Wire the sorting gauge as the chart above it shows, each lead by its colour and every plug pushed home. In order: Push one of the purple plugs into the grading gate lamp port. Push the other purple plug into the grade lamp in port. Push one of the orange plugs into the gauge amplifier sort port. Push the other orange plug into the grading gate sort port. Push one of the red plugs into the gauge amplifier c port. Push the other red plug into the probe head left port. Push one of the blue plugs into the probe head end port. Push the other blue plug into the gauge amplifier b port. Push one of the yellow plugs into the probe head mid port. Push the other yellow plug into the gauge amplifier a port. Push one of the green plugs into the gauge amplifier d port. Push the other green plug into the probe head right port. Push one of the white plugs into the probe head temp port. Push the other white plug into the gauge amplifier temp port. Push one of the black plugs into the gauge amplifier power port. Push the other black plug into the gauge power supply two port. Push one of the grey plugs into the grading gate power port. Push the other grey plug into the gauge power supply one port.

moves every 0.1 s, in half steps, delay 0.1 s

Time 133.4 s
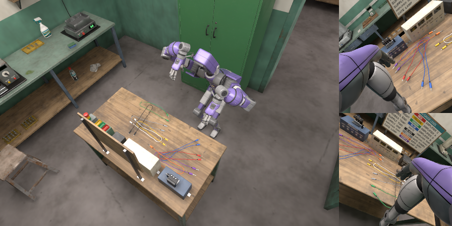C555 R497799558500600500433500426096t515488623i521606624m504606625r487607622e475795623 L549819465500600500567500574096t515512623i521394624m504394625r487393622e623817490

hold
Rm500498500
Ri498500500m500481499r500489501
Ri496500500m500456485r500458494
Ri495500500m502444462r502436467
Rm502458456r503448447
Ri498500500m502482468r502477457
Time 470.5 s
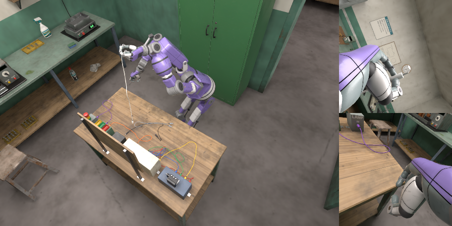C555 R391871615501597476400500497011t517528606i517565608m507544574r490540566e454807689 L418679492406466506506500600000t518465606i519445607m506455563r490457556e492760487

hold
hold
hold
hold
hold
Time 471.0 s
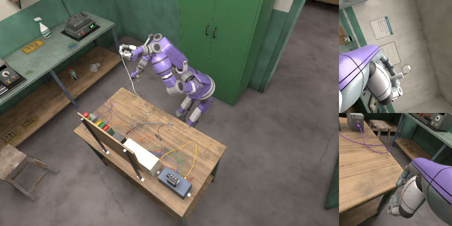C555 R391871615501597476400500497011t517528606i517565608m507544574r490540566e454807689 L418679492406466506506500600000t518465606i519445607m506455563r490457556e492760487

hold
hold
hold
hold
hold
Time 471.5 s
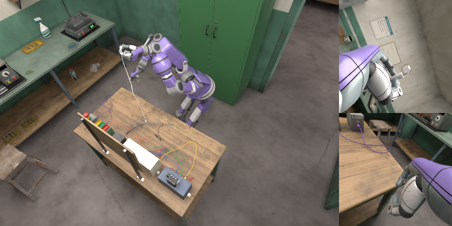C555 R391871615501597476400500497011t517528606i517565608m507544574r490540566e454807689 L418679492406466506506500600000t518465606i519445607m506455563r490457556e492760487

hold
hold
hold
hold
hold
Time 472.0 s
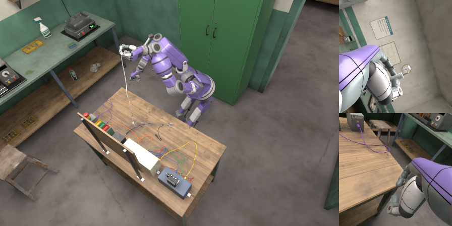C555 R391871615501597476400500497011t517528606i517565608m507544574r490540566e454807689 L418679492406466506506500600000t518465606i519445607m506455563r490457556e492760487

hold
hold
hold
hold
hold
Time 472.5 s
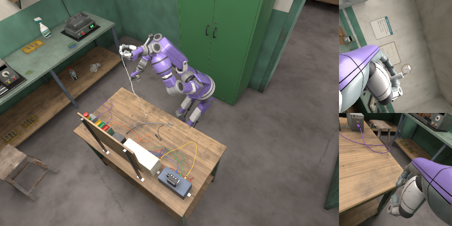C555 R391871615501597476400500497011t517528606i517565608m507544574r490540566e454807689 L418679492406466506506500600000t518465606i519445607m506455563r490457556e492760487

hold
hold
hold
L509524505
L519550509
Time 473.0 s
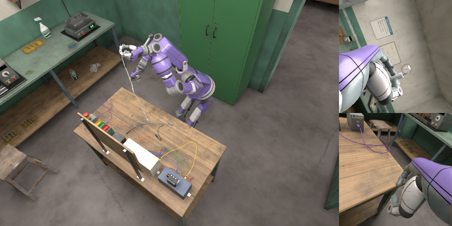C555 R391871615501597476400500497011t517528606i517565608m507544574r490540566e454807689 L418680492406466506506500600000t518465606i519445607m506455563r490457556e492760487

L529574512
L533590516e518548446
L534598518e524548449
L537600519e520550455
L537598519e520546461
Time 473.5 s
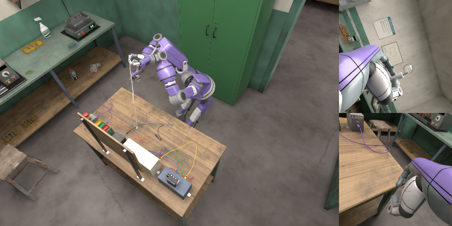C555 R391871615501597476400500497011t517528606i517565608m507544574r490540566e454807689 L426702496406465506506500600000t519465606i519445607m506455563r490457556e495771474

L538592512499498498500e522544465
L545578483499490498500e534540463
L550554450500480500500e549528466
L555532424502472499500
L556518413502468499500
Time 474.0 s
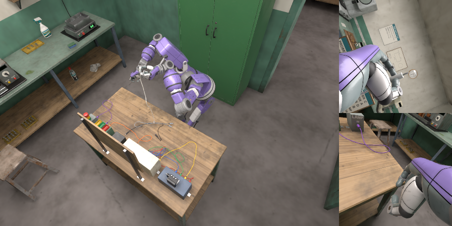C555 R391871615501597476400500497011t517528606i517565608m507544574r490540566e454807689 L438722491406465497496500600000t519465606i519445607m506455563r490457556e503782464

L554512407499468498500
L550512409499468498500e558522477
L552512408500468500500e560518483
L554512414502468499500e558520484
L555526420502474495500e562526487
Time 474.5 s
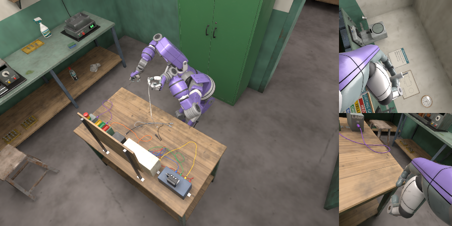C555 R391871615501597476400500497011t517528606i517565608m507544574r490540566e454807689 L453725466411466469467500594000t519465606i519445607m506455563r490457556e519788458

L556542428506480489500e572532486
L556564443509488481500
L553578456511494476500
L551582463513498475500
L552584465515500474500
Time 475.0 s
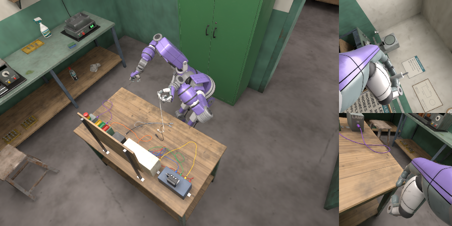C555 R391871615501597476400500497011t517528606i517565608m507544574r490540566e454807689 L468741449412481456455501589000t519465606i519445607m506455563r490457556e539797455

L552584465514500472500
L554584464514500472500
L554586464514500472500
L554586464514500472500
L552584465514500472500e589526551
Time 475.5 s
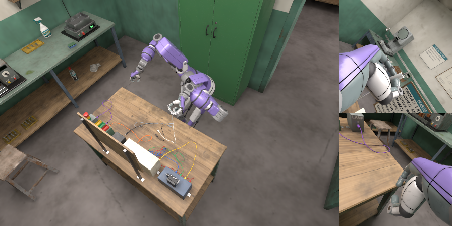C555 R391871615501597476400500497011t517528606i517565608m507544574r490540566e455807689 L482765439411509455455500589000t519465606i519445607m506455563r490457556e566806463

L550582465512500473500e575524553
L551582463512500473500e569522555
L551584463514500472500e562522554
L554584464515500474500
L552586465515500474500
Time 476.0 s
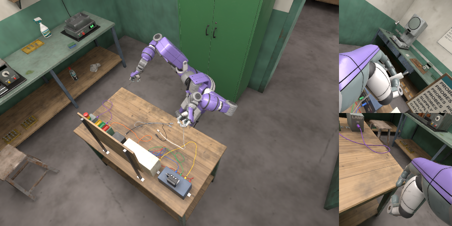C555 R391871615501597476400500497011t517528606i517565608m507544574r490540566e454807689 L496789430416536458455500590000t519465606i519445607m506455563r490457556e586812477

L550584465512500473500
L548584464512500473500
L540590466513496470500e516496522
L528596468513494470500e505492507
L509598475512492471500e493488488
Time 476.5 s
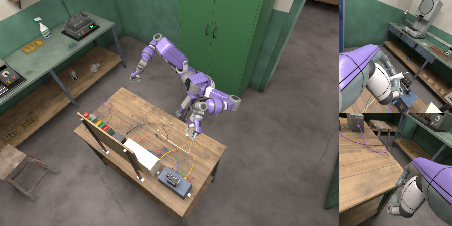C555 R391871615501597476400500497011t517528606i517565608m507544574r490540566e454807689 L508813421429560463454501589000t519465606i519445607m506455563r490457556e596812488

L496600480509488470500e478482470
L478602485509486470500e461484449
L469598489508484473500
L463598490508482473500
L461598491508482473500
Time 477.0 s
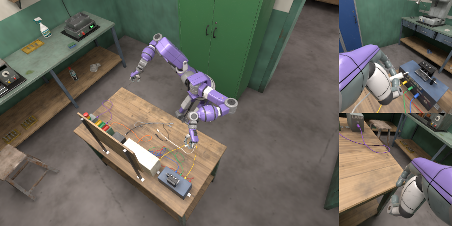C555 R391871615501597476400500497011t517528606i517565608m507544574r490540566e454807689 L505840416451579462445506583000t519465606i519445607m506455563r490457556e589809479

L459598491510482472500
L461598491510482474500
L461598491511480476500
L461596491513478475500
L463588490514476477500
